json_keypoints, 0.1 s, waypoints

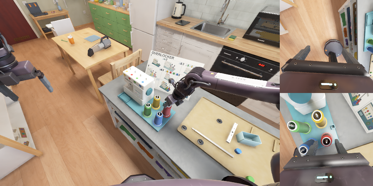R 536 -236 145, 25 11 -96, 41 -91 0, 58. L 466 384 397, -4 0 -100, 29 -96 -1, 110. Base. Head -6 48. Camera 135 -7 729, 66 -6 -75, -10 -100 0
{"right": {"points": [506.1, -249.8, 259.9, 520.0, -201.0, 144.5, 552.2, -271.6, 144.6]}, "left": {"points": [471.3, 384.1, 516.5, 485.3, 321.8, 395.9, 447.1, 446.1, 397.4]}, "base": [0.0, 0.0, 0.000], "head": [-0.096, 0.845]}

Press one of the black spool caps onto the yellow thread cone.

{"right": {"points": [499.8, -256.0, 272.8, 518.5, -221.2, 157.0, 538.1, -264.6, 156.9]}, "left": {"points": [471.4, 384.5, 516.4, 485.4, 322.1, 395.8, 447.2, 446.3, 397.2]}, "base": [0.3, 0.1, 0.000]}
